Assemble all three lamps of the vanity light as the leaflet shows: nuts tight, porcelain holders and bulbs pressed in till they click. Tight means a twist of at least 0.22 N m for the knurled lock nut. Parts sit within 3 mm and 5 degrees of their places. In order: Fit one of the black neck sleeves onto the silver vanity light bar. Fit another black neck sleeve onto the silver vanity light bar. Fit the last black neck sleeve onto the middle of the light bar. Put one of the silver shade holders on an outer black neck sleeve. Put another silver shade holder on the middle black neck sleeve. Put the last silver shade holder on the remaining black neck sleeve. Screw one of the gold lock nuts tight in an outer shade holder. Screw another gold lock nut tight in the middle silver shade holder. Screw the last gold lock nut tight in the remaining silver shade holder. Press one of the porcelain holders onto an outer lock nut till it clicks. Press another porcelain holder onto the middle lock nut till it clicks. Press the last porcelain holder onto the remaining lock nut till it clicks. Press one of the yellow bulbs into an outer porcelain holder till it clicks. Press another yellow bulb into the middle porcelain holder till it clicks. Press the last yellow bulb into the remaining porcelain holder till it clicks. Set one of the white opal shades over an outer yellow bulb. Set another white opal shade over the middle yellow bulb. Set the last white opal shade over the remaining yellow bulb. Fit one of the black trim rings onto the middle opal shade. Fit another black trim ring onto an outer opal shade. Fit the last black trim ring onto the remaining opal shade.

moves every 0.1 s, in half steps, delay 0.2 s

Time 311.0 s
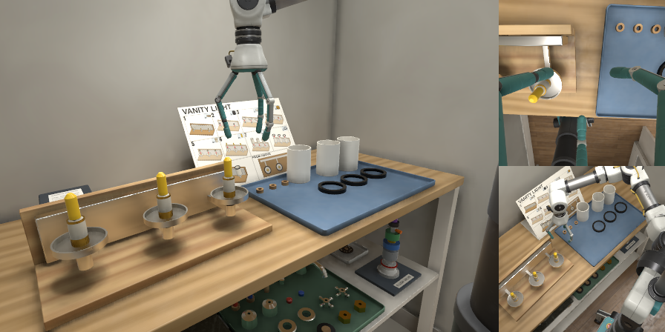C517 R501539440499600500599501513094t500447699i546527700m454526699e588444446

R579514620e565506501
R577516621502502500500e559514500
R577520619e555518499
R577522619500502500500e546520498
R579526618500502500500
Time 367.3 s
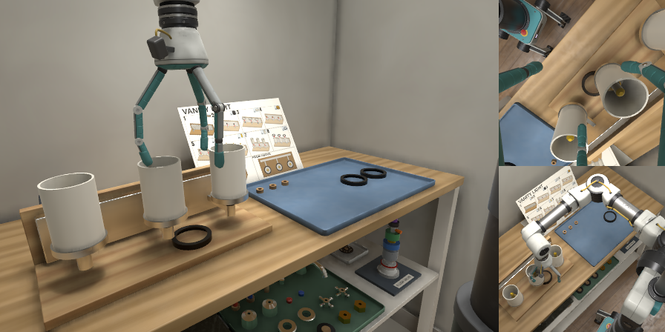C517 R473538380500600499420500560129t500429700i562535700m438536700e544449431

R527564502502448500500
R522568500500450500500
R520576501500450500500
R516584501500452500500
R512596500500456500500
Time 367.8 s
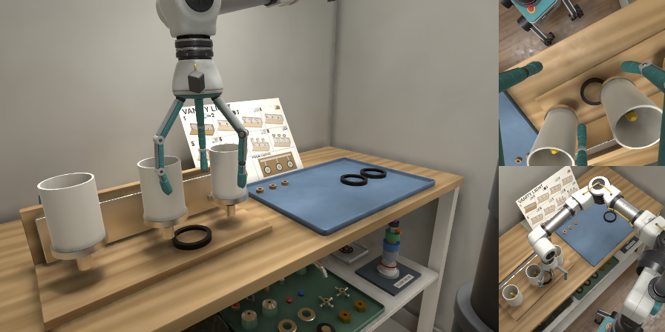C517 R478551381500600499404500529129t500429700i562535700m438536700e547455432

R508606499500464500500
R506612497500476500500
R501606496
R501590496
R501568496
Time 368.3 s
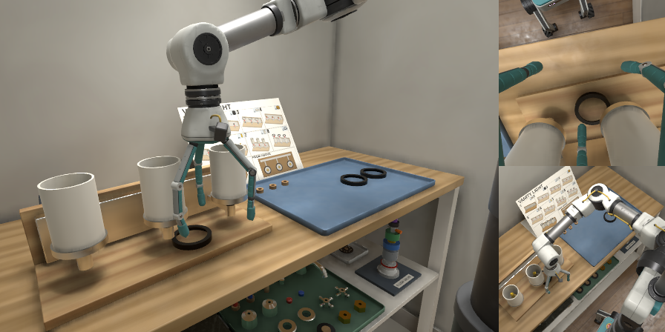C517 R479571382501600499400501507129t500429700i562535700m438536700e546466430

R500540498
hold
R500506498
hold
hold
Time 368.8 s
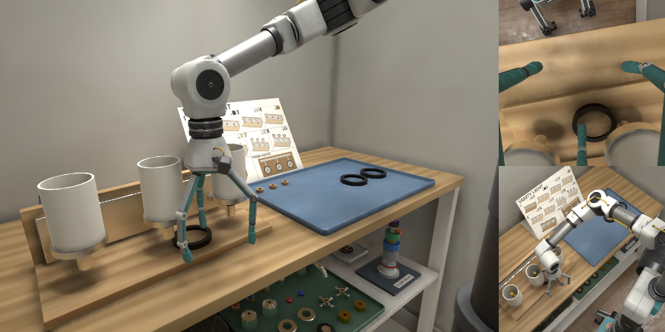C517 R479580382500600499400501507129t500429700i562535700m438536700e545471429

hold
R490506491
R482516487
R482530487
R488536490
R503532491502500502500
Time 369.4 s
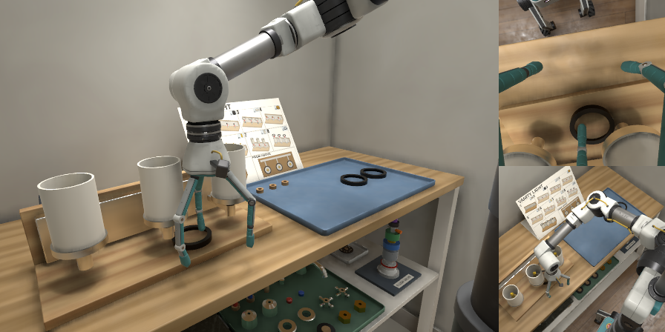C517 R477582381500600499400500507129t500429700i562535700m438536700e544473427

R512522490
R522510484
R527502481
R531500481500500500500
R535498480
